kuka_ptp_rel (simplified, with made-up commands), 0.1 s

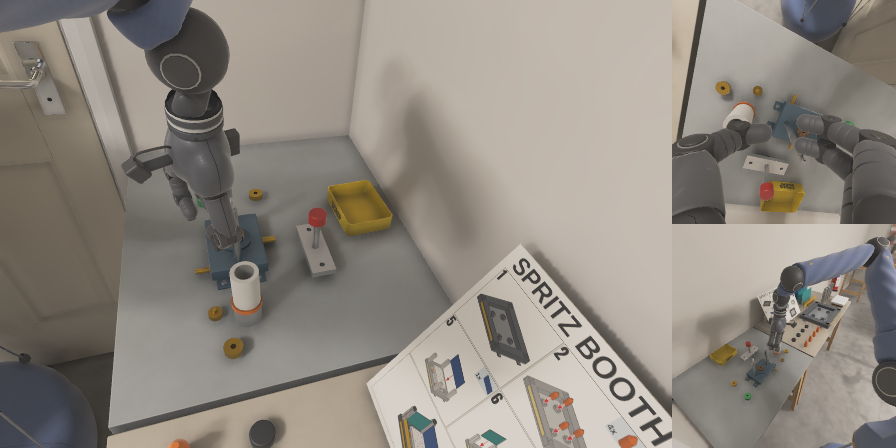R joints 20 122 -16 129 -67 32 58, 449 -562 161, 6 15 -99, 36 92 16, 27, tips 0 -26 158, 15 24 160, -15 24 160. Torso joints 513. Base. Camera 168 -924 578, 65 35 -68, 54 -84 8

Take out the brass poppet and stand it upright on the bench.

PTP_REL {A1 2.20, A2 -0.13, A3 -2.63, A4 1.06, A5 0.08, A6 -1.47, A7 3.86}
GRIP(26.4)
